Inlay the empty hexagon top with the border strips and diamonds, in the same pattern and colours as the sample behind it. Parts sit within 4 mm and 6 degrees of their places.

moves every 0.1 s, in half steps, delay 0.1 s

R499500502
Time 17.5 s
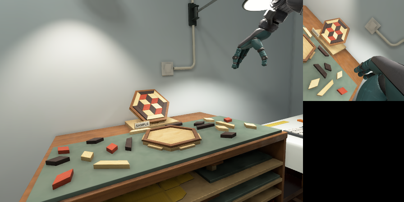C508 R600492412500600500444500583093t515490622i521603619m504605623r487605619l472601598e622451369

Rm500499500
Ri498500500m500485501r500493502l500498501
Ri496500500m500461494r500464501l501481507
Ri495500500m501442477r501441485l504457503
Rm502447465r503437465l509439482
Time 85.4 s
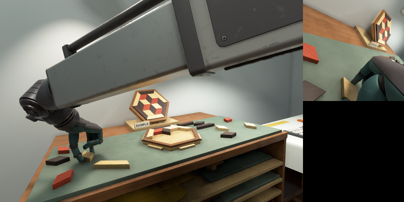C508 R444557369502600504540495592015t515522622i515568623m506536587r491531578l482532570e457502329

R510460506503490499500m500498496r500499496l502499496
R520448510503484499500m500498496r500499496l502500496
R543460522504478500500t501513497m500498496r500499496l501499496
R566478533504474500500m500499496r500499496l501499496
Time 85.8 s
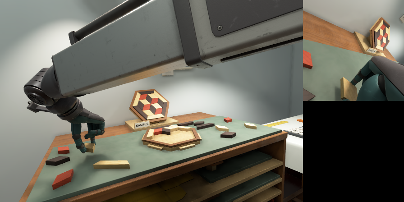C508 R447549371503600507532493595013t515522622i516566623m506533581r492530573l484531564e461496329

R582490542504472500500m500499496r500499496l500499496
R589496546507470499500m500499496r500499496
R592500545507472499500m500499496r500499496l500500498
R592500545506472500500m500499496r500499496l501501498
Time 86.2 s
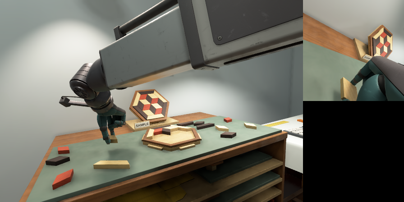C508 R462547378502599510514490599012t515522622i516566623m506532577r492529569l483530560e481494332

R592500545506472500500
R592500545506472500500m500500497r500500497l500501499
R590500545506472500500
R590502545506472500500
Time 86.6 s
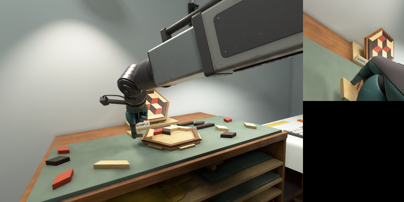C508 R484547389499599515490485598012t515522622i516566623m507532573r492528566l483531557e505495337

R590502545506472502500m500501498r500501497
R586502543506472502500
R571502537504476501500
R555504529504480501500
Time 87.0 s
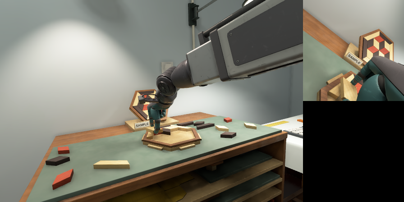C508 R502547397494598518470481594012t515522622i516566623m507533571r492529564l483531557e527496343

R534506518504486500500
R518504509
R507502505500498500500
hold
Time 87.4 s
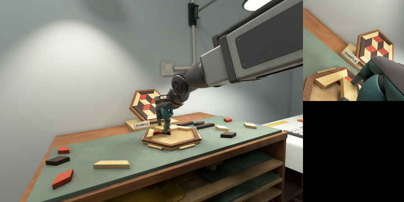C508 R508548401492598519463479591012t515522622i516566623m507533570r492529564l483531557e537498347

hold
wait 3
R500502500
hold
hold
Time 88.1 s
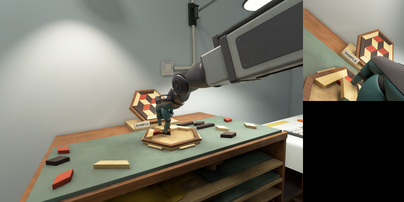C508 R508548401492598519463480590012t515522622i516566623m507533570r492529564l483531557e538498347

R499500502
hold
R499502502
R499508502
R499514504
R499520502
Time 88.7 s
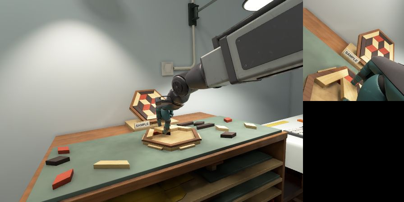C508 R508549401492598519463480590012t515522622i516566623m507533570r492529564l483531557e537498347

R499522502
R500514506
R497506512
R499502514
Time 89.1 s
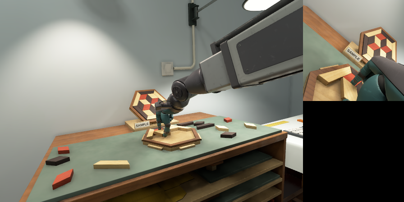C508 R508552401492598519463480590012t515522622i516566623m507533570r492529564l483531557e537501348

R499502513
R499502508
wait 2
Rt501507498i500495499r500500499
R499502502t500501500i500501500r500501500l499500500
Rt500499500r499500500l499500500
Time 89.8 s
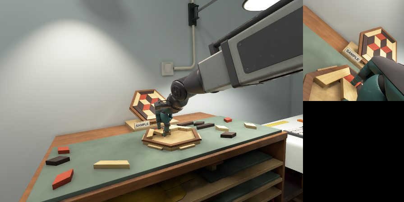C508 R507552403492598519463480590013t516521622i516565623m507533570r492529564l483531557e537501350

Ri500501500r499500500l501500500
Ri500501500r500499500l501500500
R500498500t500499500i500502500
R500482500500498500500t500496499i500506500m500500501l500500501
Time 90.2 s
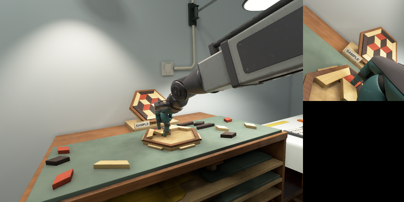C508 R507552403492598519463479590016t515519623i516566623m507533570r492529564l482531556e537501349

R494468500t500492499i500514500m500502505r500501505l500499505
R470472488498496499500t500491500i500514500m500501510r500501506l500500509
R441486474496494499500t499494500m500500509l500500506
R419496465496490499500t499499500i499504500m500502509r499502508l500501504
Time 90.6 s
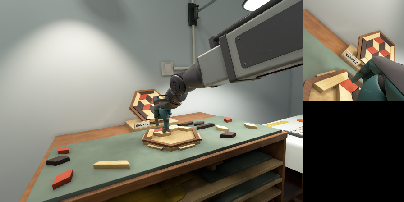C508 R505547402492598518461480590029t515512622i516578623m507534575r492529569l482530561e535497349

R406498460496488499500t500502500m500502507l500502507
R402498459494488498500t500503500m500503506r499502506
R402500459494488498500m500501503
R402500459494488498500m500501502r500500501
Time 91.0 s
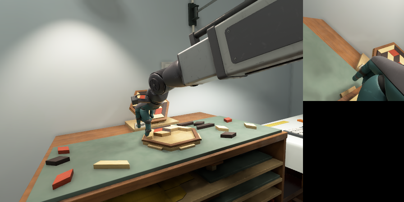C508 R489547394493598516455483588032t515511622i515582623m507535584r491531576l482531567e521496345

R403500457494488500500l500500502
R405500458496488500500
R404500460496488499500
R402500459494486498500
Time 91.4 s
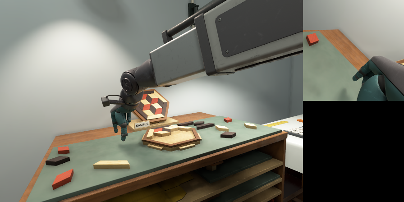C508 R468547385493599512448487584031t515513622i515582623m507536587r491531578l482532570e504495341

R402498459494486498500
R405498458496488499500
R405500458496488499500
R407502458494488498500
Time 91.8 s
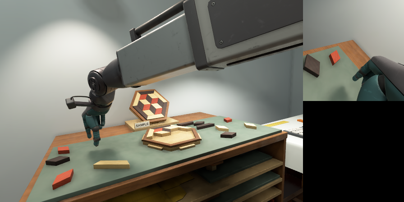C508 R447547376495600508440490579031t515513622i515582623m507536587r491531578l482532571e486494337

R412506463494488498500
R430516470496490499500
R452524481497490501500
R474522490497494501500
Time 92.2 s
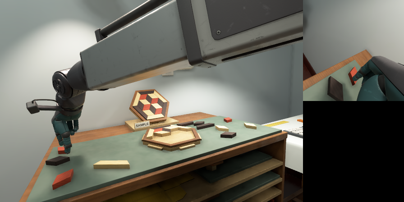C508 R426549367497600505433494574031t515513622i515582623m507536587r491531578l482532571e470495334

R488514497498496499500
hold
hold
R502500501
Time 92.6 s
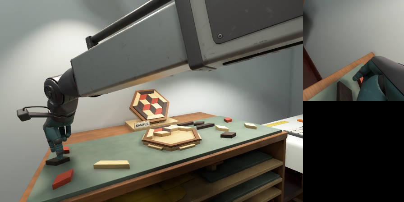C508 R422552365497600504430495571031t515513622i515582623m507536587r491531578l482532571e467498334

hold
hold
R501500503
hold
R503500503
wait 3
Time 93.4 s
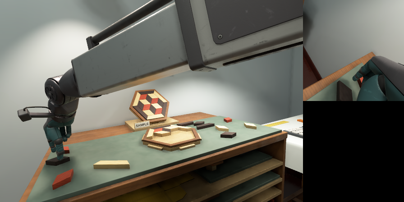C508 R423552365497600504430495571031t515513622i515582623m507536587r491531578l482532571e467498334

R501514503t500503500
R503528503t500506500i500496500
R503528503t500509500i500492500
R501518503t500509500i500491500
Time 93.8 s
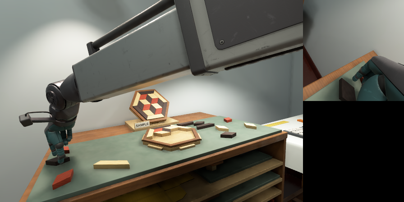C508 R423556365497600503430496571027t515517622i515580623m507536587r491531578l482532571e467500334

Rt500507500i500492500
Ri500492500
Rt500505500i500492500
Rt500508500
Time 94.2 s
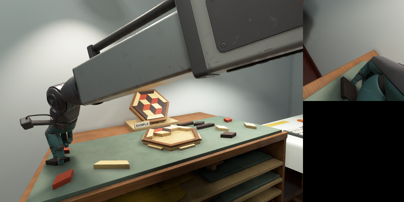C508 R423557365497600503430496571017t515521622i515570623m507536587r491531578l482532571e467502334

Rt500501500i500497500
Rt501506498i501494499m500499499r500500498l501500499
R499496504501502503500t501511496i501489498m500498496r500499496l501499497
R501484503501506503500t502514496i502487498l502499496
